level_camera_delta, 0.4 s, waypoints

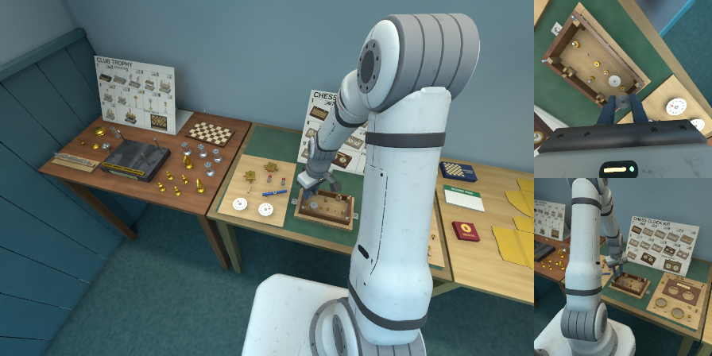R 151 673 453, -1 100 -1, -82 -2 -57, 26. Base. Camera 764, 0 79 61, 100 0 0

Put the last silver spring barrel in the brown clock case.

R586517476500499499495 B500500500
